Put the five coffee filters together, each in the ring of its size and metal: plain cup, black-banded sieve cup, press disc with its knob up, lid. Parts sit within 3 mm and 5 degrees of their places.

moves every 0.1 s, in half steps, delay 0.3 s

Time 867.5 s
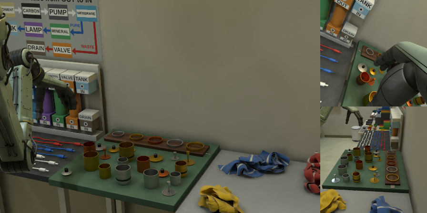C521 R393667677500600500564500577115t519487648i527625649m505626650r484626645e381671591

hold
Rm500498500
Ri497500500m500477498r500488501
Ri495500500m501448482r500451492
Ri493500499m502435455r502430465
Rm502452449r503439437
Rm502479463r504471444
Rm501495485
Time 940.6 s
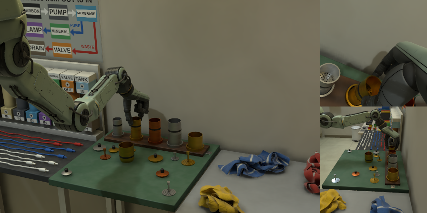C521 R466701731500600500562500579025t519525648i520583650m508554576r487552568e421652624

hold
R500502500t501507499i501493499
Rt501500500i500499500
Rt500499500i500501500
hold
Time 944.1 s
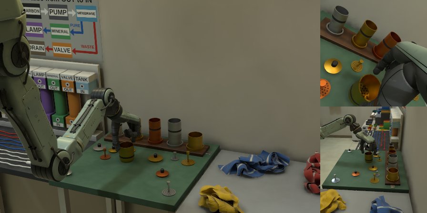C521 R458709687500600500563500578045t520513648i520601650m508553590r487548580e408677586

Rt500504500i500496500
Rt500504500i500495500
Rt500499500i499500500
Rt500503500i500496500m500500499r500500499
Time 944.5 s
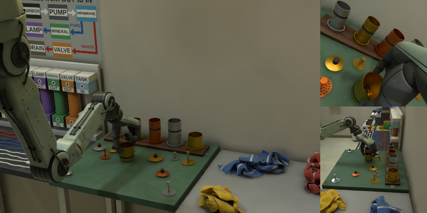C521 R458711687500600500563500578038t520518648i520596650m508553590r487548580e408677586

R500498500t501508499i501491499m500500496r500500497
R500488500t501513498i502487498r500500496
R500474500m500500496
R507452501t500514498i501487498m500500496r500500497
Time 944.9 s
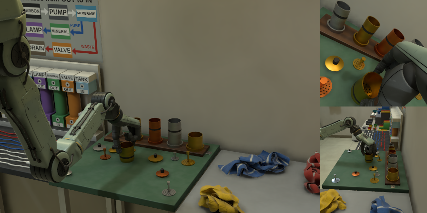C521 R458711687500600500563500578036t520519649i520594650m508553588r487548579e408677586

R518434505m500500496r500500497
R540424510m500500496r500500497
R562428513m500500496r500500497
R578438516r500501497
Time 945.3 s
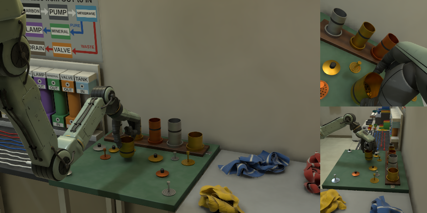C521 R460701688500600500563500578034t520520648i520593650m508553583r487549574e410675589

R589450519m500500497r500501497
R592458520m500501497r500501497
R594462519
R594462519t501513499m500501498r500501498
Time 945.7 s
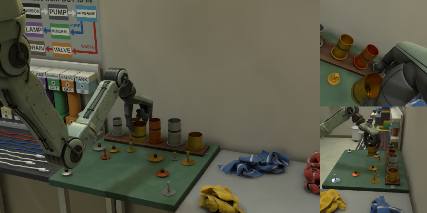C521 R476688691499600500563501578034t519520648i520593650m508553579r487549571e421669599

R594460519
R594462519
R594462519r500501499
R592466520
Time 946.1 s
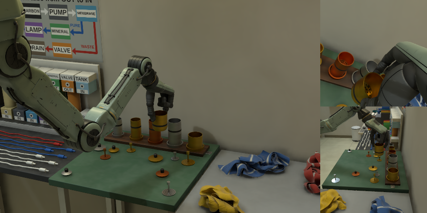C521 R497679696499600499563501578035t519520649i520593650m508554576r487550568e435658608

R589474519
R577496517
R560518514
R537546509
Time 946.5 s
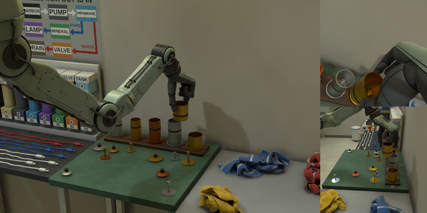C521 R518672700499600499563501578035t519520649i520593650m508554576r487551567e448644615

R519566507
R506570504
R500560500
R497544499
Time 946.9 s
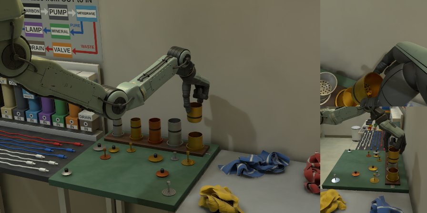C521 R528681702499600499563501578035t519520649i520593650m508554576r487551567e453638616

R498526501
R498512501
hold
hold
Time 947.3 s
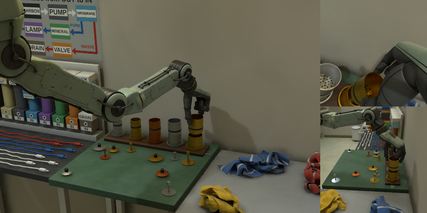C521 R528691702500600500563501578035t519520649i520593650m508554576r487551567e452640615

hold
R497502499
R497504499
R498508501
R500512500
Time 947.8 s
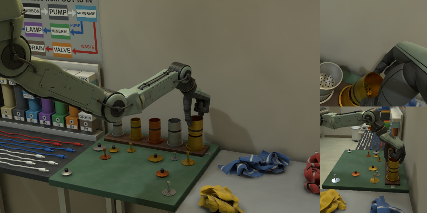C521 R528691702500600500563500578035t519520649i520593650m508554576r487551567e452641615

R500512500
R500510500
hold
hold
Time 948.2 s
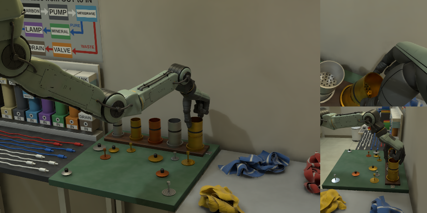C521 R527694702500600500563500578035t519520649i520593650m508554576r487551567e452641615

hold
hold
R499500498t500507499i500494499
R499502498t499500500i500499500
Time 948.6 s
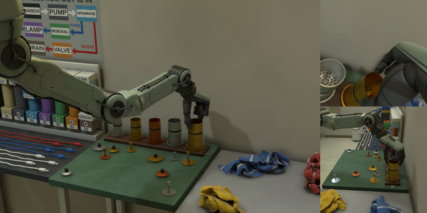C521 R527695702500600500563500578035t520520649i520593650m508554576r487551567e452641615

Rt500499500i500501500
Rt500499500
Rt500499500i500501500
Rt500499500
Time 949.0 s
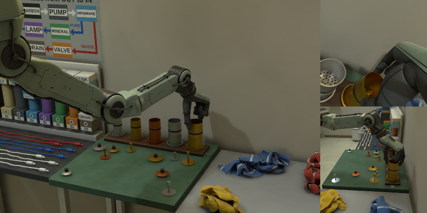C521 R527695702500600500563500578037t519518649i519595650m508554576r487551567e452641615

R500494500t500495500i500505500m500500501r500500501
R500484500t500492500i500508500m500499506r500498506
R500474500m500499507
R500470500t500496500i500502500m500500507r500499506
R500474500t500499500m500500507r500499507
R500484500m500499506r500499506
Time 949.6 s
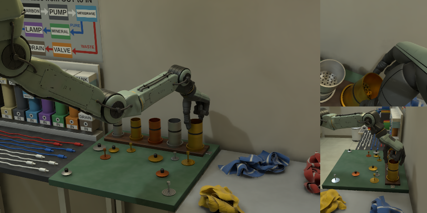C521 R527693702500600500563500578046t519513649i519601650m508553579r487550570e452641615

Rm500499505
R500498500r500500502
hold
hold
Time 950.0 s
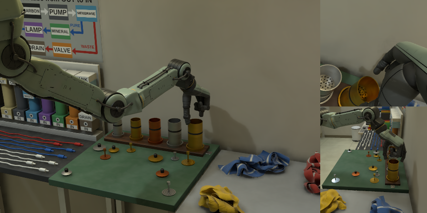C521 R527688702500600500563500578048t519510649i519602650m508553588r487548578e452640615

R499492498t500502500i500498500
R496482491t500505500i500494500
R491480471502502499500t500508500i500491500
R484484452502506499500t500511500i500490500
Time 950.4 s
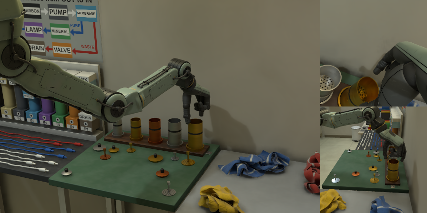C521 R527687702500600500563500578047t519510649i519601650m508552589r487549580e452640615

R476498432502508499500t500511500i500489500
R471512421502508499500t500510500i500489500
R471534425502508499500t500509500i500495500
R476550436499508498500t500503500i500495500
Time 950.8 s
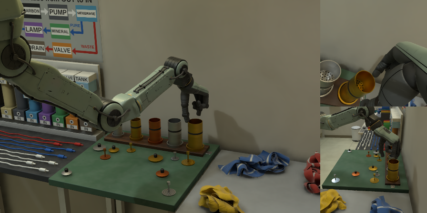C521 R524684692501600502566498575031t519521649i519590650m508552589r487549580e448650608

R485566454499506498500t500503500
R492572473500504500500t501501499i501496499
R495568489t500501500i500499500
R498556496t500501500i500499500
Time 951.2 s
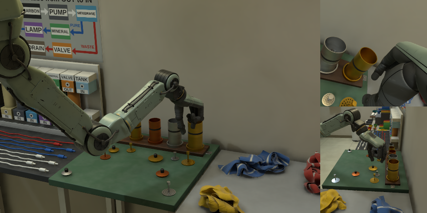C521 R519694678503600503570496571020t519528649i520583650m508552589r487549580e439663597

R500538500t500506499i500495499m500500499r500500498
R500522500t500501500i500500501m499500500r500499500
R500510500i500501500r500500501
Rm500500501r500500501
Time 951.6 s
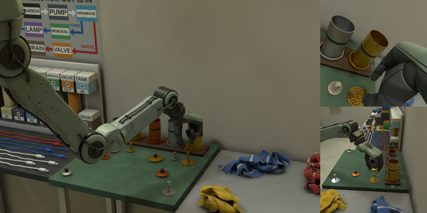C521 R518707677502600503571497571017t519531649i520581650m508552589r487549579e436665594

hold
hold
R501510497t500502500
R503520496t500505500i500497500
R503524496t500505500
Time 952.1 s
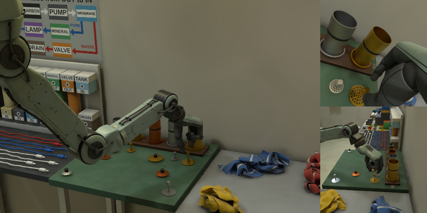C521 R518708677502600503571496571017t519531649i520581650m508552590r487548580e436665594

R502520499t500505500i500497500
R500512500t500504500i500497500
R500506500t500504500i500497500
Rt500504500i500497500
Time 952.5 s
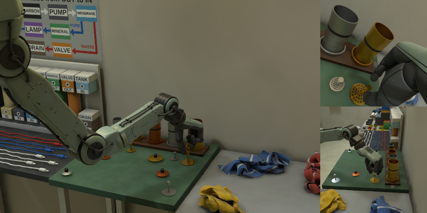C521 R519712676502600503571497571011t519535649i521579650m508552590r487548580e436666593

Rt500504500i500496500
R500500500t500504500
Rt500504500i501496500
Rt500504500i501496500
